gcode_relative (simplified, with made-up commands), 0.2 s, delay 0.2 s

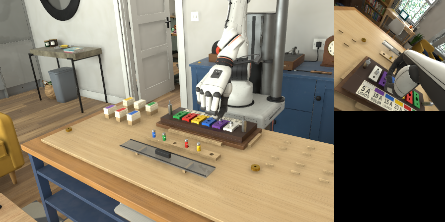R 500 135 919, 0 -1 -100, 100 1 0, 0, tips 24 57 154, 28 74 157, 9 61 101, -14 57 90, -29 56 81. Base. Camera 1372 619 1358, -71 -60 -37, -62 78 -7

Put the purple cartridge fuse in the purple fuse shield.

G91 G1 X-0.6 Y-0.8 Z-6.6 A0.0 B0.0 C0.0 S0.2
M100 (thumb) 1.8 8.7 -5.0
M100 (index) 2.0 -7.9 -5.3
M100 (ring) -0.9 1.0 -0.1
M100 (little) -0.5 1.4 -1.0
